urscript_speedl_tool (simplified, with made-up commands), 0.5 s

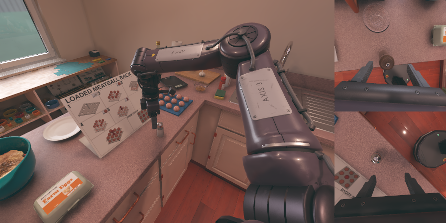R -64 439 507, 0 100 -1, 25 -1 -97, 69. L -475 375 -100, -4 97 23, 67 -14 73, 83. Base. Head -37 37. Camera 583, 0 61 79, 100 0 0

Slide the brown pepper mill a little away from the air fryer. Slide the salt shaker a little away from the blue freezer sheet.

right: speedl(in_tool([0.069, -0.061, 0.057, 0.01, 0.00, -0.26]), a=5)
right: rq_move(95)
left: speedl(in_tool([-0.007, -0.002, 0.010, -0.04, 0.10, 1.26]), a=5)
left: rq_move(63)
set_base([0.000, 0.000, 0.000])
set_head([0.00, 0.00])
